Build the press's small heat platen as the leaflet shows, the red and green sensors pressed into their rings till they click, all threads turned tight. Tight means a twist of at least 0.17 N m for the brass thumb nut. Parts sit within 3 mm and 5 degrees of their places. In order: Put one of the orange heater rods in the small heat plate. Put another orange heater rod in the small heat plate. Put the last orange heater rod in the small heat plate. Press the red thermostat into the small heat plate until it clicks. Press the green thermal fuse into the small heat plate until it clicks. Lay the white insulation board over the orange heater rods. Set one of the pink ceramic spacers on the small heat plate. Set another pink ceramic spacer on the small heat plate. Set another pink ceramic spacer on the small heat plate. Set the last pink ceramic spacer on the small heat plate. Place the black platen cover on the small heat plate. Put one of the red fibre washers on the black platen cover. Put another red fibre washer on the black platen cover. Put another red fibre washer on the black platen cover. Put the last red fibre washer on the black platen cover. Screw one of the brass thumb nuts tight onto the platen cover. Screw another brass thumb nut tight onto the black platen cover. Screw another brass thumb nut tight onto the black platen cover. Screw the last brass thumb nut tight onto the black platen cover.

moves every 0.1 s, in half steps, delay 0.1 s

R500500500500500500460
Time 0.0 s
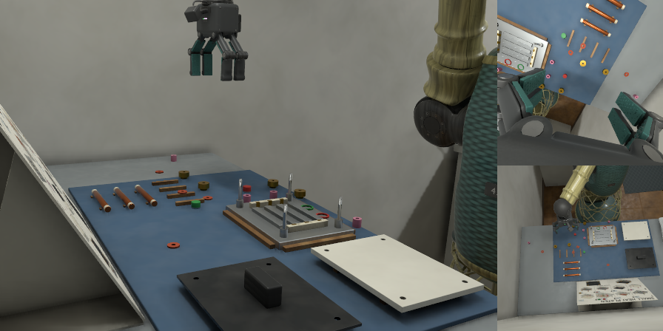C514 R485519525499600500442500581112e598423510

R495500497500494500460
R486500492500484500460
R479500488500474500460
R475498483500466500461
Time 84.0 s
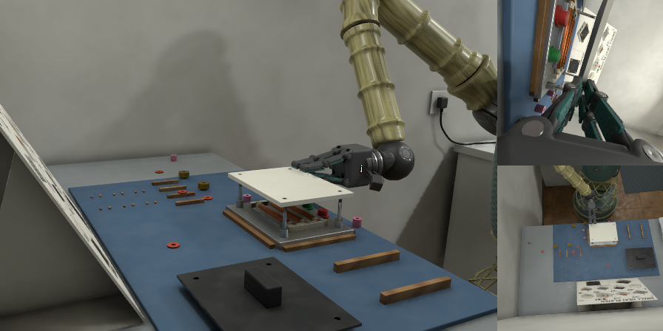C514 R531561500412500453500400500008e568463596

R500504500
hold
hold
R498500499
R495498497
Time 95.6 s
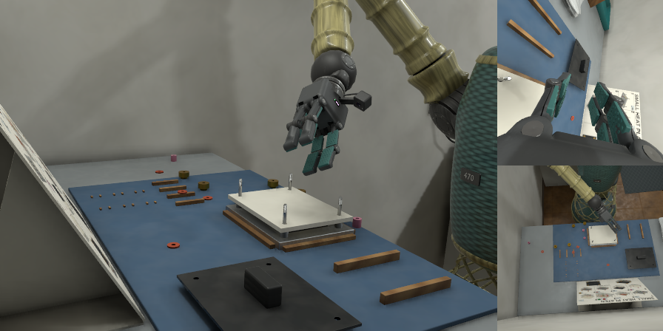C514 R528542456477550416439426473045e554442601

R508510509517482478500
R503512518522484478500
R499514527525488480500e491510511
R491516536531490483500e491510511
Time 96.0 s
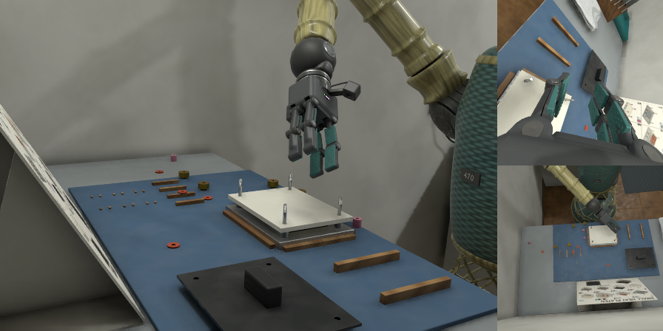C514 R529544458495562422433440457045e552445603

R484516544532494484500e491510511
R476514551533498487500e492508509
R471514555535502490500e493508508
R465512561537504491500e494508506
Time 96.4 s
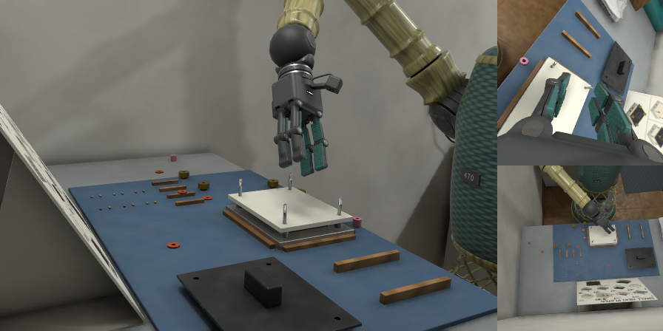C514 R525547469507580440428463441045e550447606

R462510563538508494500e494506506
R459506564536510498500e494506506
R459502564535510499500e495504504
R458500561532512500500e496504502
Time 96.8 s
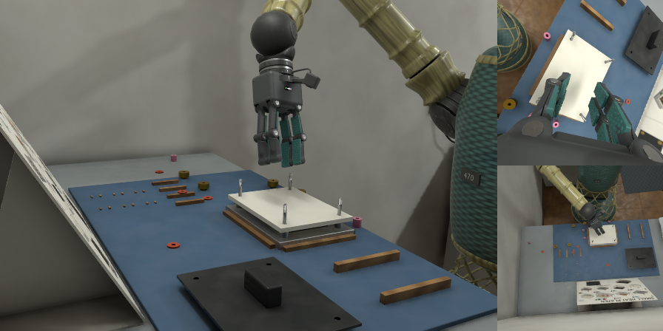C514 R516549483508593463424482438045e549449608

R459498560531514502500e496504502
R461496556529514502500e496504502
R466494552526514503500e497504501
R469492547523512504500e499502502
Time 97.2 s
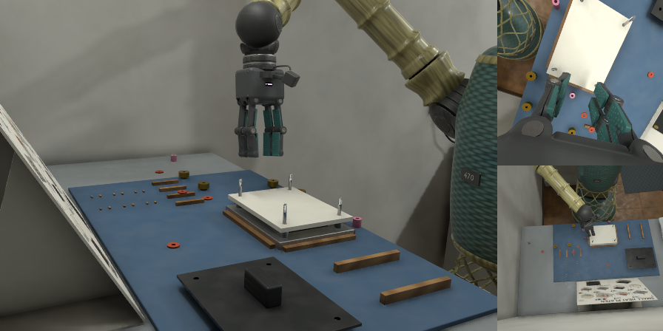C514 R507549496504599483417494444045e548450610

R473492540519510504500e500502500
R478492531516510504500e498500499
R483492525514508503500e498500499
R490494517511506501500e499500497
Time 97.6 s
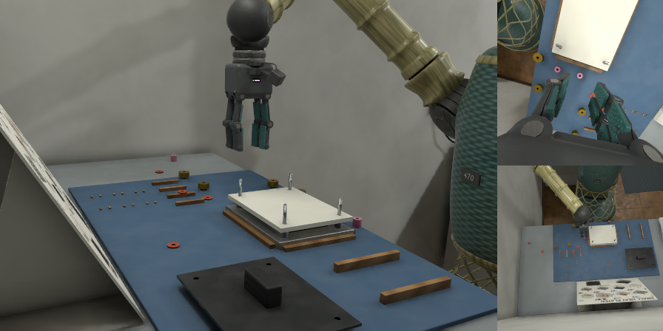C514 R502547504501600495414499450045e547451611

R495498509
hold
R500498500
hold
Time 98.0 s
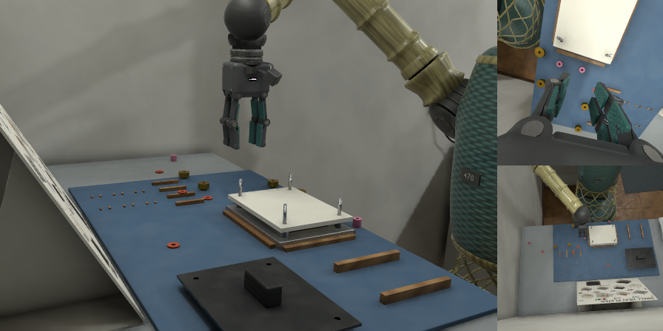C514 R500547506500600500412500452045e547451611

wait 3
R501500498
hold
hold
R501516498
R501532498
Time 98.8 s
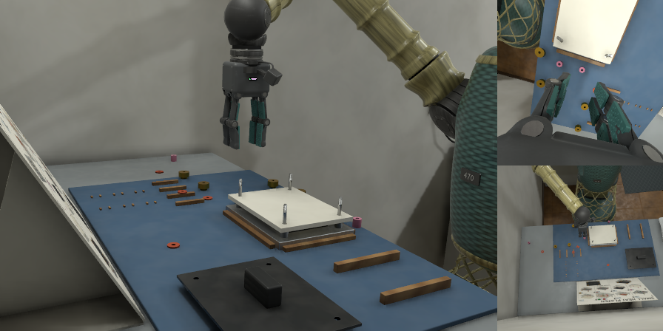C514 R500547506500600500412500452045e547451611

R501536498
R500530500
R500516500
hold
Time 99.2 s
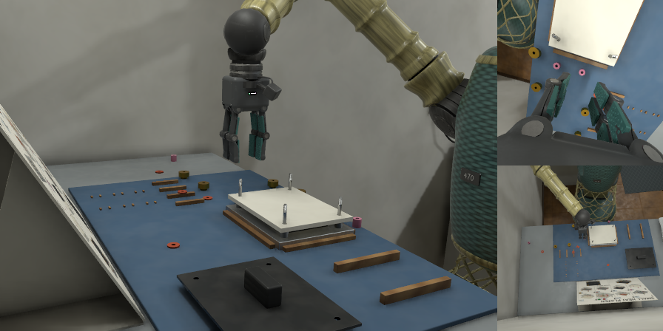C514 R500554506500600500412500452045e545453609

hold
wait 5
R503524499500500500484
R503548499e483516493
R501560498e480520491
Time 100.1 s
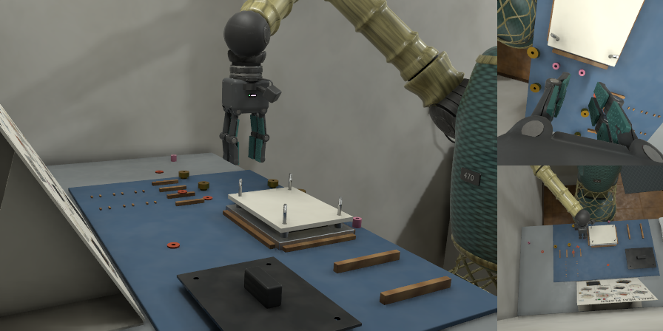C514 R500554506500600500412500452045e544453609

R500560500e482520487
R503554499e485516489
R501544498e487514490
R500532500e491510492
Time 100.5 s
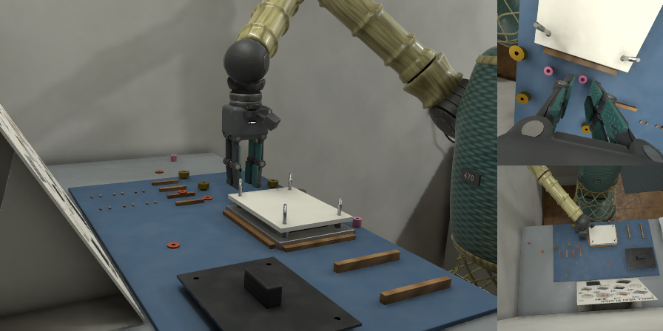C514 R501567506500600500412500452029e540458606

R500522500e493508496
Re497504498
hold
R500500500
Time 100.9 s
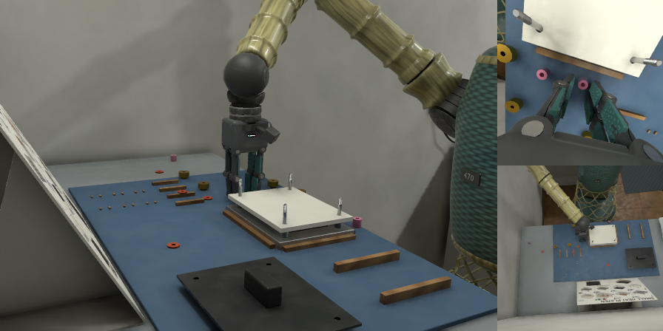C514 R501574506500600500412500452029e539459605

hold
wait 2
R503498499500500500480
hold
R500500500
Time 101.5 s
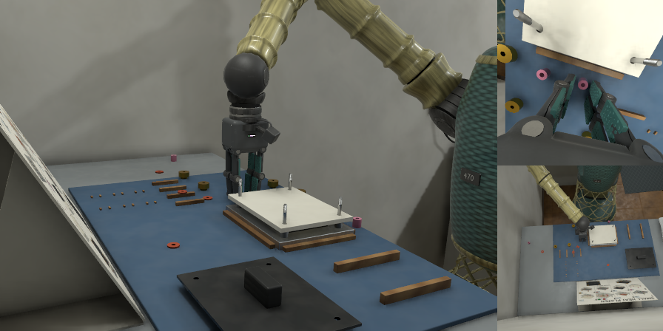C514 R501574506500600500412500452021e539459605

hold
hold
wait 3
R501468498
R500434496
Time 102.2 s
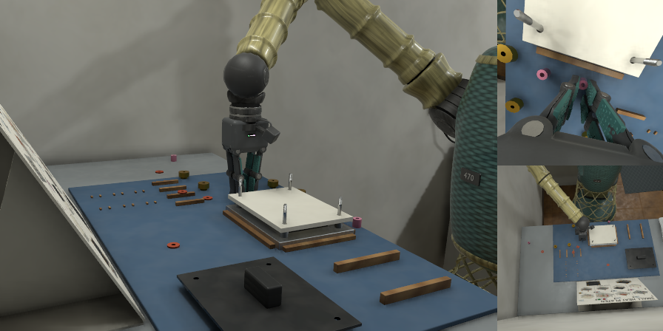C514 R501574506501600500412500452014e539459605

R506410481e524470502
R514410460e522472485
R520428433502500501500e516476456
R526454411e507484431
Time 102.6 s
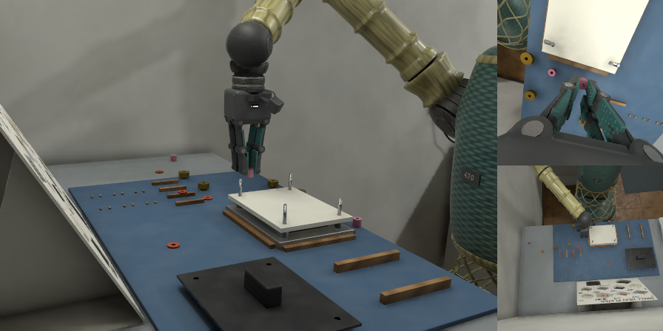C514 R502557502500600500412500452014e544453605

R531478398e503492414
R531494393e500500408
R531500393e500504408
R531502393e501506409
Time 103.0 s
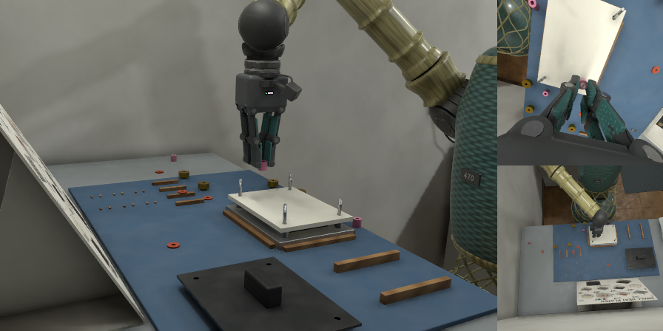C514 R508550481500600501412500452014e545451587

R533500394e505510411
R532504401
R521514431
R510524462
